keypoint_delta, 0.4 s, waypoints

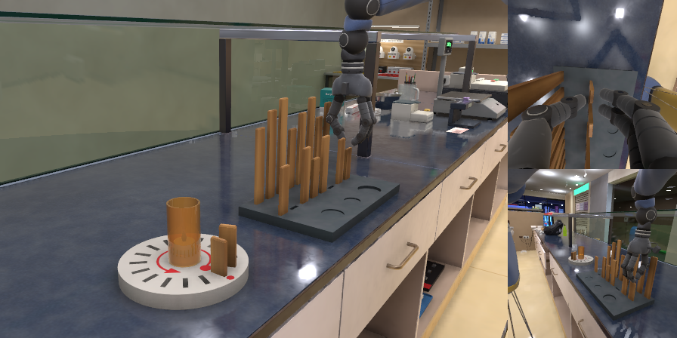R 275 275 1280, 3 100 -3, 81 -4 -58, 22, tips 0 -23 176, 15 22 178, -15 22 178. Base. Camera 423, 0 28 96, 100 -2 0

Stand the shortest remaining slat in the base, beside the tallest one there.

R500523499503500497495500502t500503500i500497500m500497499 B500500500
